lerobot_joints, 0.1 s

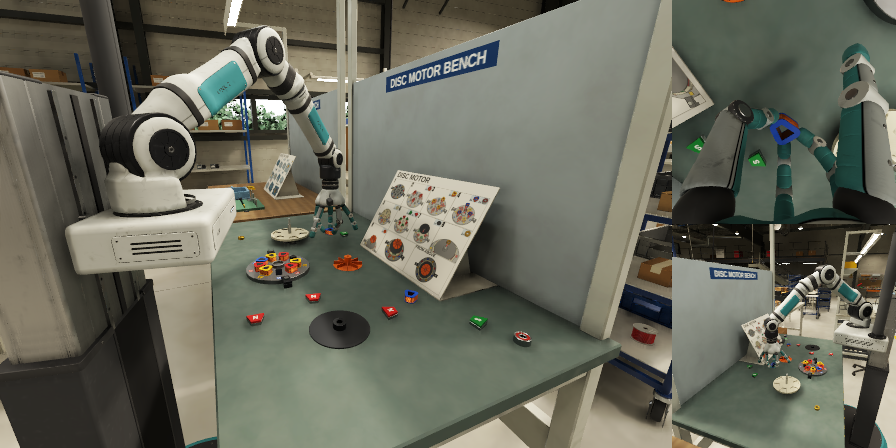R joints -48 48 88 -1 47 -67, 453 437 59, -3 -5 -100, -43 90 -3, 31, tips 0 -23 146, 96 -31 143, 14 19 146, -13 19 146, -93 -31 143. Torso joints 763. Base. Camera 280 -595 389, 18 94 -28, 98 -19 -1
{"j1.pos": -48.2, "j2.pos": 48.1, "j3.pos": 87.9, "j4.pos": -0.8, "j5.pos": 47.0, "j6.pos": -66.6, "grip.pos": 19, "thumb_x.pos": 0.0, "thumb_y.pos": -23.4, "thumb_z.pos": 145.7, "index_x.pos": 95.7, "index_y.pos": -30.8, "index_z.pos": 142.7, "middle_x.pos": 13.8, "middle_y.pos": 19.1, "middle_z.pos": 145.7, "ring_x.pos": -13.5, "ring_y.pos": 19.0, "ring_z.pos": 145.8, "little_x.pos": -93.0, "little_y.pos": -30.6, "little_z.pos": 143.4, "t1.pos": 762.5, "forward.pos": 0.0, "left.pos": 0.0, "turn_left.pos": 0.0}

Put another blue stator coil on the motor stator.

{"j1.pos": -48.3, "j2.pos": 40.8, "j3.pos": 99.5, "j4.pos": 0.8, "j5.pos": 42.8, "j6.pos": -48.6, "grip.pos": 10, "thumb_x.pos": 0.0, "thumb_y.pos": -11.6, "thumb_z.pos": 140.1, "index_x.pos": 95.7, "index_y.pos": -30.8, "index_z.pos": 141.7, "middle_x.pos": 7.7, "middle_y.pos": 10.8, "middle_z.pos": 141.0, "ring_x.pos": -7.4, "ring_y.pos": 10.7, "ring_z.pos": 141.0, "little_x.pos": -90.3, "little_y.pos": -29.0, "little_z.pos": 144.6, "t1.pos": 762.5, "forward.pos": -0.1, "left.pos": -0.2, "turn_left.pos": 0.0}
